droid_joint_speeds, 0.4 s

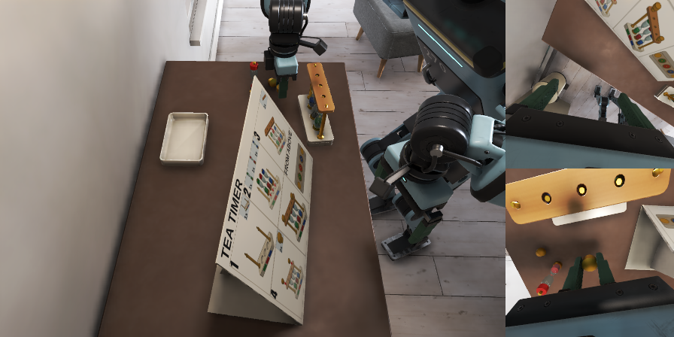R joints 133 27 -90 95 -82 94 -100, 532 -107 122, 0 -1 -100, 21 98 -1, 25. L joints 155 59 -103 103 108 -100 43, 494 337 207, 0 0 -100, 0 -100 0, 110. Torso joints 286. Base. Camera 847 589 809, -19 -56 -80, -94 33 -1

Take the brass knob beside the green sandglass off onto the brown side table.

[-0.27, 0.13, -0.16, -0.10, -0.26, -0.26, 1.11, 0.86, 0.00, 0.00, 0.00, 0.00, 0.00, 0.00, 0.00, 0.00, 0.000, 0.000, 0.000, 0.000]
